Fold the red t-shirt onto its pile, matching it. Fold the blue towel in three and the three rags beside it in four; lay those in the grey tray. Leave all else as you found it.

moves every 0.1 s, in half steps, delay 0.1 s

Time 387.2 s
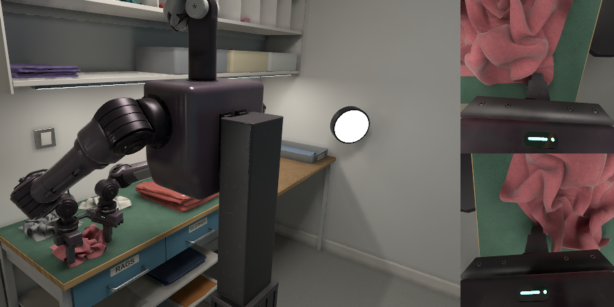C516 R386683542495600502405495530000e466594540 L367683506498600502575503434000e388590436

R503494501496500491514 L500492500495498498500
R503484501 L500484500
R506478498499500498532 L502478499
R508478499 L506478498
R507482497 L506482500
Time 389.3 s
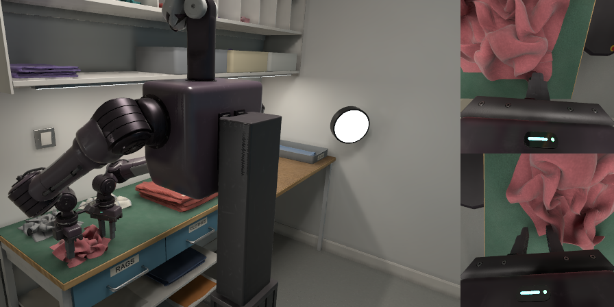C516 R386678542500600500403500526032e464592540 L367678506499600500575501434000e387588437

R504492498500470500500 L504494498501498502500
R502490499501468502500 L506496498501500502514
R504490498500468500500 L505496496
R504490498500468500500 L505494496501498502504
R504490498500466500500 L506494498
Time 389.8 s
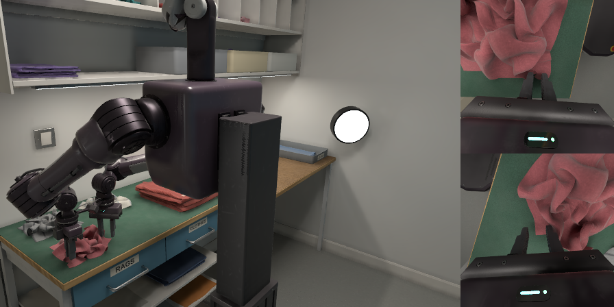C516 R386677542500600500400500498032e463590541 L367677505498600500576501435014e386589435

R504490500500468500500 L506496500502500499505
R504490500498468501500 L506496498500500500500
R504492498500468500500 L506494498501498502504
R502494499500468500500
R502496499500468500500 L503496497501500502503
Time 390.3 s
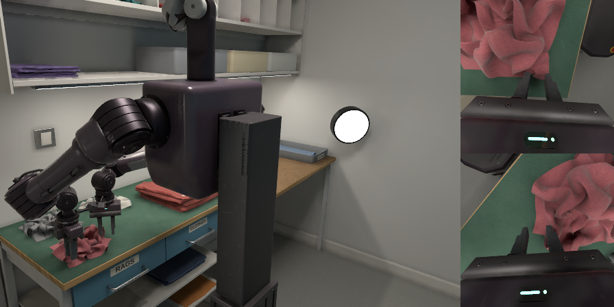C516 R386675542500600500405500467032e461588542 L368677505498600501577503436027e386589433

R502500499500468500500 L503498497
R502504499501468502500 L506500498501500502503
R502504499501468502500
R504504500500466500500 L506500498501498502503
R503504501500466500500 L506500498
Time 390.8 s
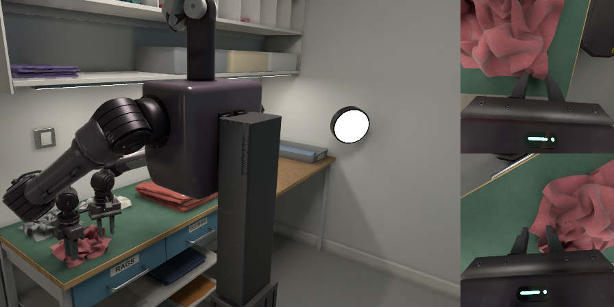C516 R385676542500600500420500440032e460586543 L368677504496600502577504436033e386589432

R502504499500468500500 L505500496502500499503
R502502499500468500500 L505500496502500499500
R502502499498468501500 L506500498501498502500
R503504501500472500500
R503502501501478502500 L504498498501500502503
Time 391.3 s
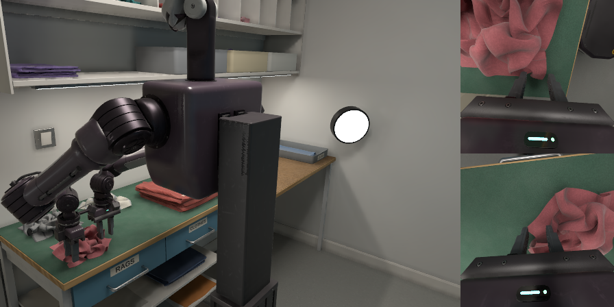C516 R385677542500600500443500418032e457583541 L369677503496600503577505437039e387590430

R504500500501484502500
R506500500500488500500 L504500498500500500500
R504498498
hold
hold
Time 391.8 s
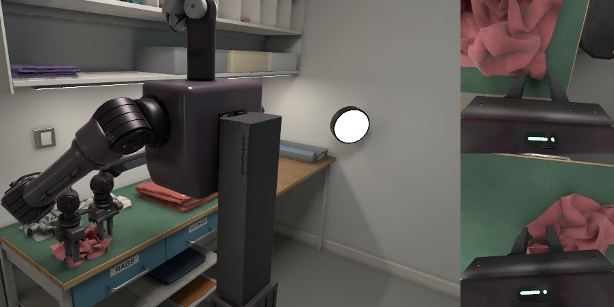C516 R384678542500600500456500410032e456582540 L369677503495600503577506437042e387590430

hold
hold
hold
R507498501
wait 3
R506500498e496502495 L502500499
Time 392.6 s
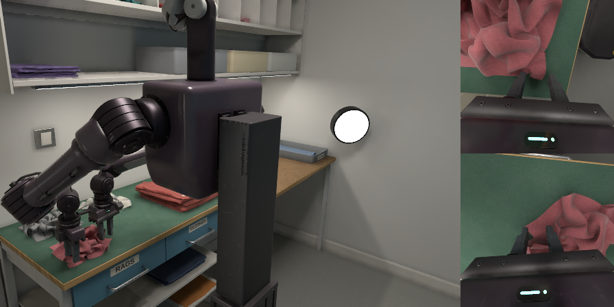C516 R384678542500600500455500410032e456583540 L369677503495600503577506437042e387590430

R506510498e497512497 L502510499e500514506
R506518500e497520497 L502520499e500522506
R504514500e497516497 L504518500e500518506
R504504500
hold
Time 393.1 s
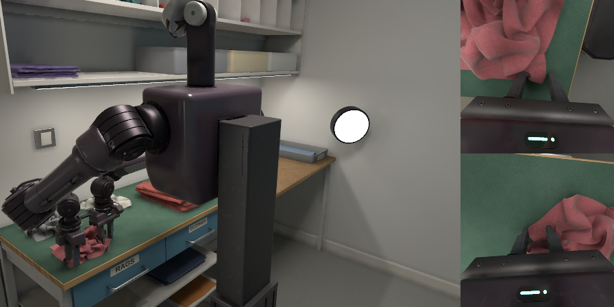C516 R385682542500600500455500410032e457587541 L369681503495600503577506437042e387594430

hold
L502498499
hold
R504500498 L502500499
R504506498 L502508499501500502500
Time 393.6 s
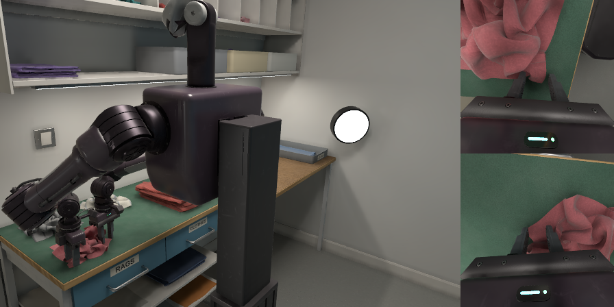C516 R385682542500600500455500410032e457587541 L369681503495600503577506437042e387593430

R504510498 L499514498503500503500
R506508500 L499512498
R506508500 L501508497
L502508499
hold
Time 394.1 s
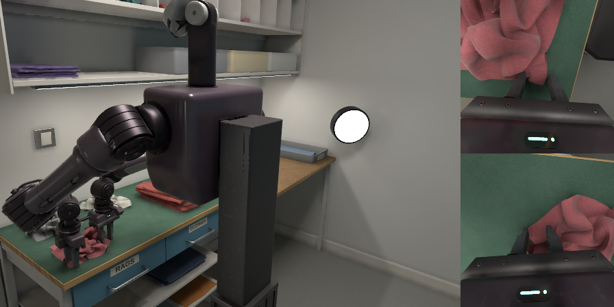C516 R384683542499600500456500410032e456586539 L369683503494600505577508437042e387594429

R506506500
R506506500499500498496 L502508499501500502495
L500506500
R506506500500500500492 L501506502501500502492
L499506503
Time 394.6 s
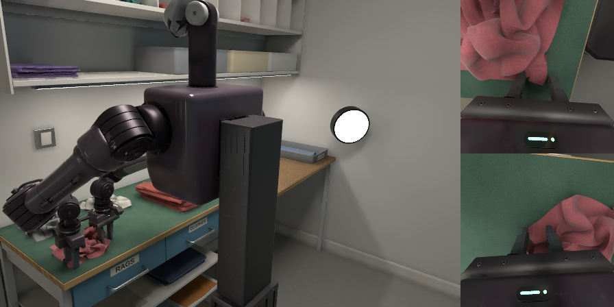C516 R384683542500600500456500410032e455585538 L369683503495600504577507437037e387594429

R507506501500500500492 L493504505501500502492
hold
R507508501500500500496 L497504503501500502493
hold
R509506501500500500495 L501504502500500500496
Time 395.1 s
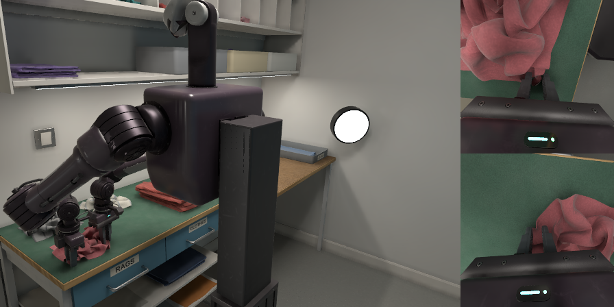C516 R384683541499600500456500410017e455586539 L368683504494600505577508437020e387594430

L499504503
R508506503499500498497 L500506500500500500494
L499506503
R507506501500500500497 L500506500498500501495
L499504503
